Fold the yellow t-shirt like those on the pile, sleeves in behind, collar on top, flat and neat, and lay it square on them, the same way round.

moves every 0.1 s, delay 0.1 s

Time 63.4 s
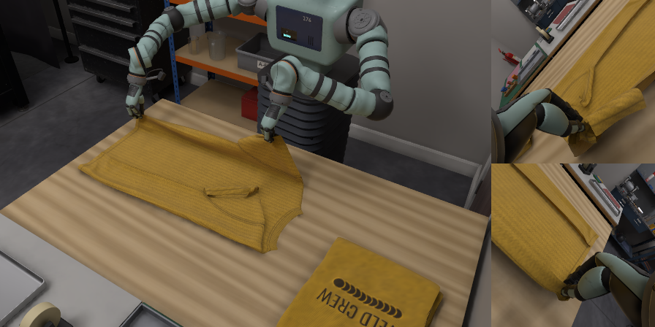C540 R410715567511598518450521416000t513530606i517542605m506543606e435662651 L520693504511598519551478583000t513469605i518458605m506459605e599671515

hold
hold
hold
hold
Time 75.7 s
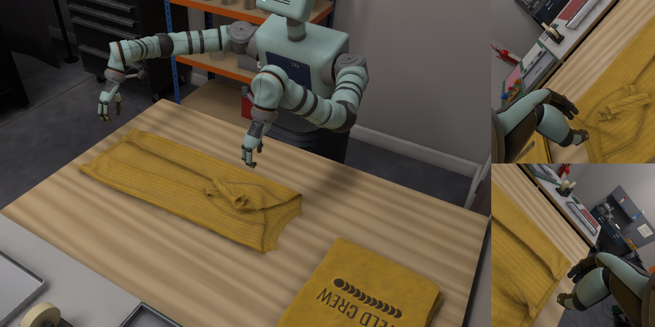C540 R395700543500600500449500414030t513518604i518561605m503561605e426679631 L509681468515596525549471582030t513482605i518439605m503439605e570671503

R504498500 B501497500
R504499500 B502496500
R505498500 B502496500
R505498499 B502496500
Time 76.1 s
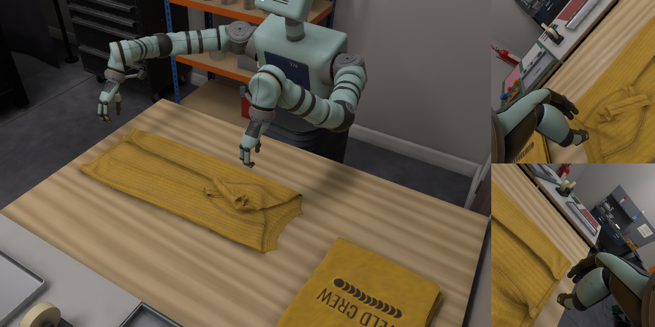C540 R395700543500600500449500414030t513518604i518561605m503561605e425679631 L507681468515596525549471582030t513482605i518439605m503439605e569671503

R507498499 B502495500
R508498499 B502494500
R507498499 B502494500
R507498499 B503494500
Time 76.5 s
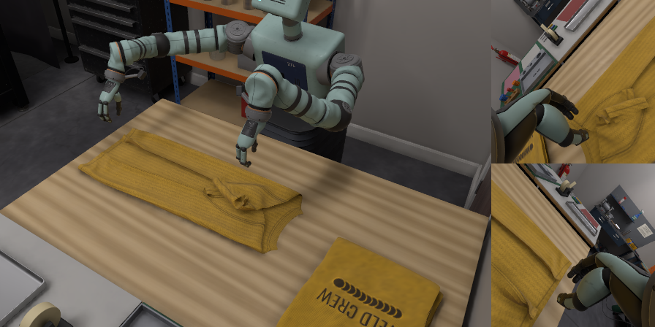C540 R395700543500600500449500414030t513518604i518561605m503561605e422679632 L505681469515596525549471582030t513482605i518439605m503439605e567671504

R509498499 B503493501
R509499498 B503492501
R509498498 B504492500
R510498499 B504492500
